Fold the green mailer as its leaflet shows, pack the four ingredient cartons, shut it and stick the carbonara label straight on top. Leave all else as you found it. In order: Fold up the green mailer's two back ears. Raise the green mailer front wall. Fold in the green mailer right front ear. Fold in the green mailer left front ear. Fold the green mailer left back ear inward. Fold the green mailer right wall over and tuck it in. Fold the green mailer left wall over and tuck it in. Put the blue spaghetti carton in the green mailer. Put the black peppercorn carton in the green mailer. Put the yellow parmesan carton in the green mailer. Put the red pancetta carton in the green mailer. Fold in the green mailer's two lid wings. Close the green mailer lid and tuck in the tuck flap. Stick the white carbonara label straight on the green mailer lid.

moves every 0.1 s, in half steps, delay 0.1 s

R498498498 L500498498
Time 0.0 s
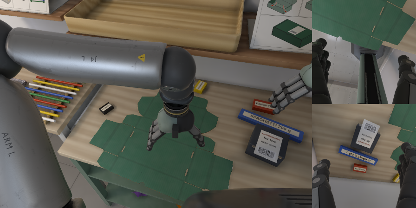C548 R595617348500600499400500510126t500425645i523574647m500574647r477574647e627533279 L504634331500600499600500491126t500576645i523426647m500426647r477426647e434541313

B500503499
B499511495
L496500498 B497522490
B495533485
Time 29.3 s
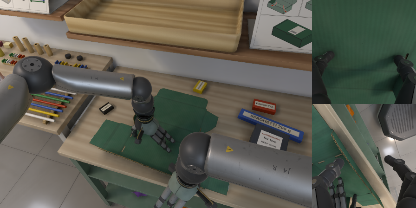C548 R507669310495599513429506430076t500452645i523602629m500546647r477602629e573572267 L478690368499600501408499539112t500567644i523401632m500437645r477401632e413587356

R454522573526544504500e452504579
R457532579516526501500e449512580
R465536582505510502500
R493520576499508503500
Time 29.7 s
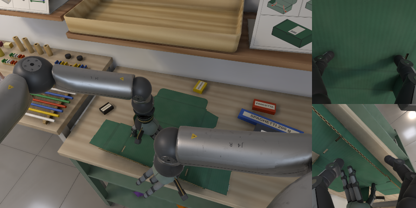C548 R498675327499596528414513452076t500452645i523602629m500546647r477602629e563574285 L478689368499600501408499539112t500567644i523401632m500437645r477401632e413587356

R520500563498512505500
R529496555502510504500
R524504548
R520514544504502498500m500497500
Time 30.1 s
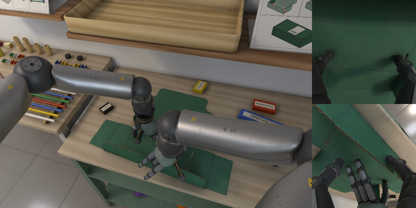C548 R501676340499596528410511457079t500452645i523602629m500549646r477602629e561577288 L478689368500600501408499539112t500567644i523401632m500437646r477401632e413587356

R516520539505502498500m500495500e497510508
R512522532e495510509
R509522525505502498500m500493500e495512509
R506520517e500512504
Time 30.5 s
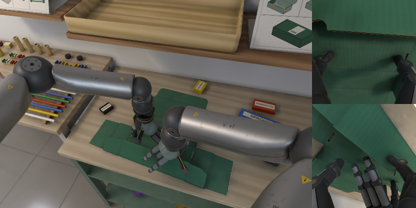C548 R504679347500595530410513458081t500453645i523602629m500551646r477602629e560579290 L478689368499600501408499539112t500566644i523401632m500437646r477401632e413587356

R505520515m500490502e495512509
R504520514m500488502e495510509
R503518512503504497500m500486503e492506510
Rm500485503
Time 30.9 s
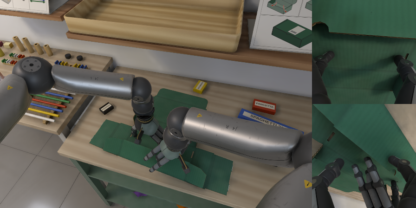C548 R505680348497595530411512456082t500453645i523602629m500553644r477602629e561581289 L478689368500600501408499539112t500567644i523401632m500437646r477401632e413587356

Rm500484503
R502514510501506493500m500483503
R500502504494502496500m500482503
R496488495488492497500m500481503
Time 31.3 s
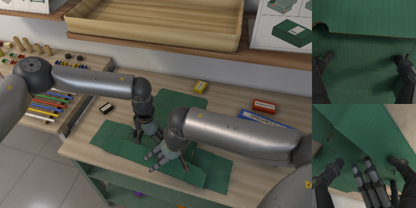C548 R504680347496596529411510456080t500453645i523602629m500551646r477602629e561580289 L478689368500600501408499539112t500567644i523401632m500437646r477401632e413587356

R491480484482474495500m500481502
R488474473480458494500
R491468465488468497500
R498462457495488498500m500496499
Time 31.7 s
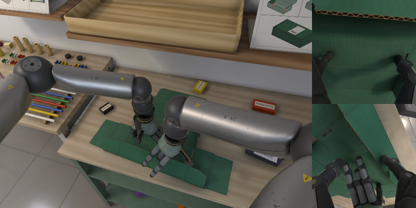C548 R502675343493599515423504436067t500452645i523602629m500537649r477602629e559577290 L478689368499600500408499539112t500566644i523401632m500436646r477401632e413587356

R507456438497490497500m500499499
R515458421496484495500m500502499e523468454
R524474412493480494500m500509499e529474447
R530490407489476496500m500511499e529490447
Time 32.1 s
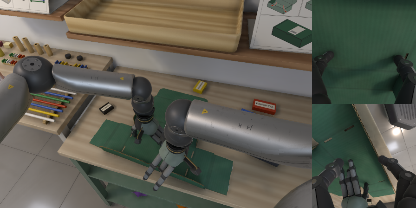C548 R504666329494599512430504429065t500452645i523602629m500535648r477602629e564570282 L478689368499600501408499539112t500566644i523401632m500436646r477401632e413587356

R533498408489474496500e533496443
R536502409490474493500
R534508410490474493500
R532518415489474494500
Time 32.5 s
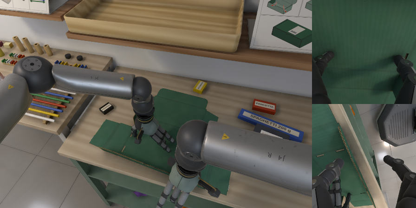C548 R511666308496600505445502417075t500452645i523602629m500545647r477602629e571569270 L478689368499600501408499539112t500566644i523401632m500437646r477401632e413587356

R526546446489476496500m500501500
R520574476491478495500
R511574495494486496500e498536529
R503556503497494499500e494526525
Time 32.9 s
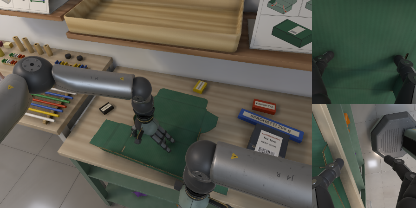C548 R516677297499600497460497408075t500452645i523602629m500545647r477602629e575575265 L478689368499600501408499539112t500567644i523401632m500437646r477401632e413587356

R501528502
R500510500
hold
R499500503
R501500508
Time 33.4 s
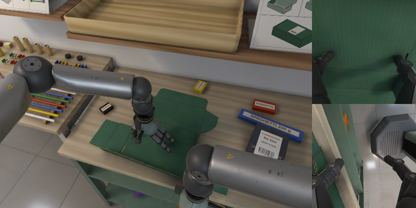C548 R516683298499600497461497408075t500452645i523602629m500545647r477602629e574579268 L478689368499600501408499539112t500567644i523401632m500437646r477401632e413587356

R517502538
R533502568
R528500577502500499500
R514498575
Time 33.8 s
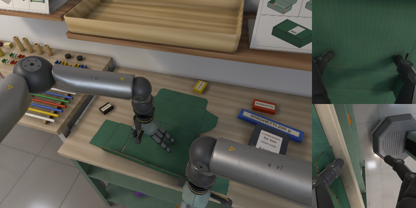C548 R520683305499600497461497408075t500452645i523602629m500546647r477602629e574579269 L478689368499600501408499539112t500567644i523401632m500437646r477401632e413587356

R489494569504500498500e472488546
R469492562
R450492549
R437496535502500499500
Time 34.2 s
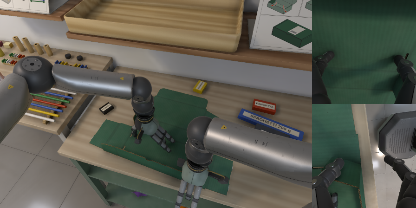C548 R519682320500600499461499408075t500453645i523602629m500546647r477602629e568577278 L478689368499600501408499539112t500567644i523401632m500437646r477401632e413587356

R430502516
R429506499
R439512482
R453516473e477506526
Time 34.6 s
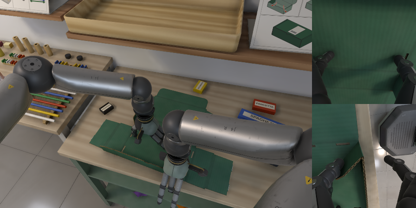C548 R504682324500600500461500408075t500452645i523602629m500546647r477602629e560578290 L478689368499600501408499539112t500567644i523401632m500437646r477401632e413587356

R471514476
R489506490
R509496516
R525488541
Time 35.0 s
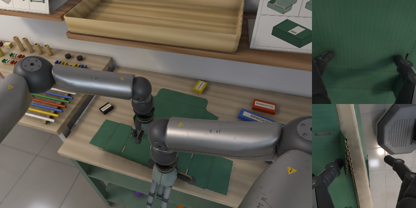C548 R497684320501600500461501408076t500452645i523602629m500546647r477602629e556579293 L478689368499600501408499539112t500567644i523401632m500437646r477401632e413587356

R539482561
R544480568
R540480563
R532482547500502500500t500499500m500502500e496486500 L496526500
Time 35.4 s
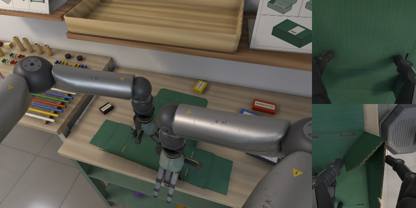C548 R505680331500600500461500408076t500452645i523602629m500546647r477602629e557577292 L478689368499600501408499539112t500567644i523401632m500437646r477401632e413587356

R525476522502510499500t500495500m500505500 L488508499
R520466500502520499500t500492500m500508500 L477482497503502507500
R517460488502544499500t500489500m500511499 L461454482504516505500
R511458482501568497500t500487500m500514499e503466483 L446428468503532503500t500494500m500507501
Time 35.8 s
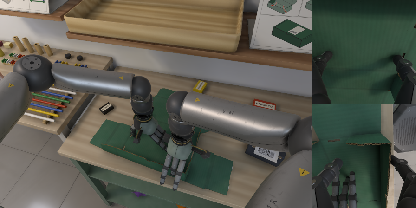C548 R511675337500600500454500411086t500449645i523602629m500553647r477602629e558574290 L476689368498600501408498539113t500565645i523401632m500434646r477401632e411585356

R502458486501580497500m500512499e494462492 L434428457503548503500t500486501i500499499m500520502r500499499e446422496
R493462494501580497500m500504500e489472500 L428438453503560503500t500498500i500497497m500501500r500497497e443420491
R479480503499580498500t500497500m500498501e474478516 L427450454501564502500t500498500m500500499e436438490
R466494513499580498500e466488531 L427454454501564502500t500498499m500498498
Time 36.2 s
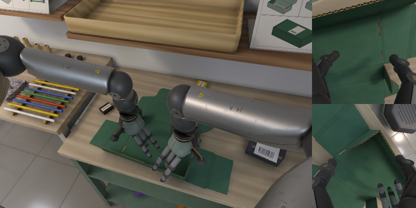C548 R512666335502600501414502449111t500437645i523602629m500566646r477602629e559567286 L463674360497600504426495567092t500557646i523401633m500447648r477401633e399570356

R461504520501580497500m500497500e468504536 L423466447501562502500t500493500m500506499
R461510520502580499500m500498500e469516538 L423480441501562502500t500490500m500510500
R463518515502578499500e463502534 L423494436501562502500t500496500
R465526514502570499500e461508535 L425500435503562501500t500486500i500499499m500523499r500499499
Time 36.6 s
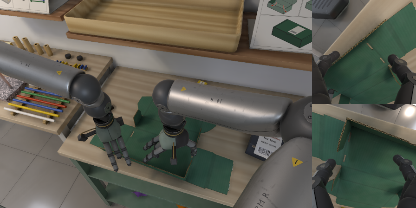C548 R503667339503600499401504513108t500436645i523602629m500562647r477602629e550566295 L445666347500600506471494596085t500552645i523401632m500449647r477401632e379560353

R470552511502544499500e471532537 L423512436501564502500t500503500i500496497m500501500r500496497e437514498
R476576506 L427524445502564504500t500500499m500499500e443530504
R486574502500502500500 L445552470501562502500t500501499e460546509
R495558498 L466576493501556502500m500503500
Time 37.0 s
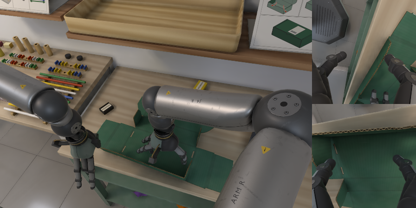C548 R498678342504600498408505539108t500436645i523602629m500562647r477602629e545572301 L431669336502600507513493599076t500550646i523399631m500457647r477400631e369563353

R499542498e502542510 L485572500501534502500t500489500i500503502m500518498r500503502
R501536497e503540507 L496554502t500498500i500500499m500500499r500500499
R501534497e501530506 L503526501i500499499m500495500r500499499
R503538497e494522507 L502508499
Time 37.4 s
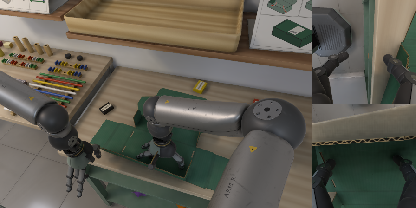C548 R497688342504600498408504539108t500436645i523602629m500562646r477602629e545580303 L426683335503600507539493592062t500545645i523400631m500465646r477400631e367573356

R503538497e488522512 Lm500494500
Rt500501500
hold
Rm500501503
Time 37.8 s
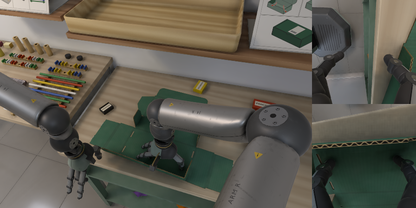C548 R497689342501600500408501539108t500435645i523602629m500561645r477602629e547581302 L426684335503600507539493592075t500547645i523397629m500454647r477397629e367574356

hold
Rt500502501
Rm500501503
Rt500503501 L503498503
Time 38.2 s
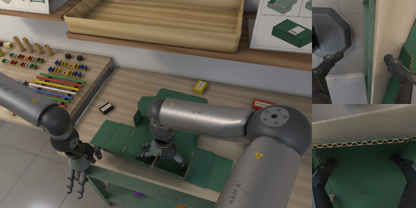C548 R497689342500600500408500539108t500435644i523602629m500561645r477602629e547581302 L426684335503600507539492592076t500547645i523397629m500454646r477397629e367574356

Rm500502503
hold
Rm500502503
Rt500503501 L499500503
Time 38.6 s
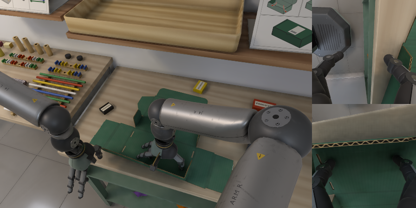C548 R497689342500600501408500539108t500436645i523602629m500561646r477602629e547581302 L427684335503600507539492592076t500547645i523397629m500454646r477397629e368574356

L507500521
Rt500503501 L523500555498500501500
Rm500503501 L535500572496500500500
L541496567494498501500
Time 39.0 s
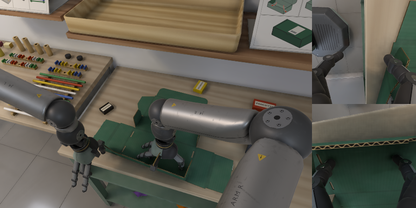C548 R497688342500600501408499539108t500436645i523602629m500561647r477602629e548581302 L430684342503600506539493592076t500547645i523397629m500454646r477397629e368575356

L549492550495500502500e544490504
Rt500504501 L561490534495500502500t500501500
L569490512495500502500
L570490490496500502500
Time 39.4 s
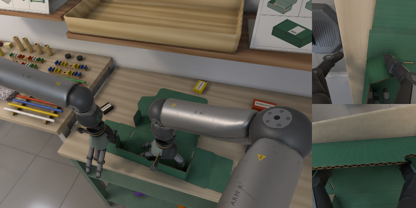C548 R497688342500600501408499539108t500436645i523602629m500562647r477602629e548581302 L441683352501600502538498592076t500547645i523397629m500454646r477397629e376574357

Rm500503501 L564494471498500501500
L554502454
Rt500504502 L539510445t500501500
L519516445t500501500
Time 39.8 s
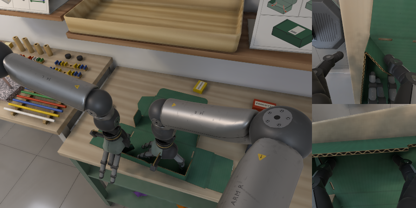C548 R497689342500600501408500539108t500436645i523602629m500562647r477602629e547581302 L454682344500600501538499592076t500548645i523397629m500454646r477397629e390574358

Rm500503500 L506514455e526508499
Rt500503501 L501510473e513498499
L503502503e502498499
L507492534e491494500
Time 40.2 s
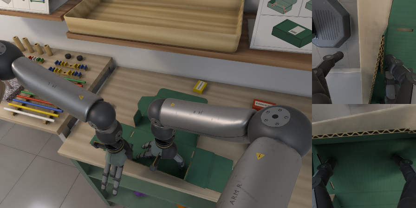C548 R497689342501600500408500539108t500437645i523602629m500562646r477602629e547581302 L456685336500600501538499592078t500549645i523397629m500454646r477397629e396575358

L512484560t500499500
L517480576
L517478576
L514482564t500499500
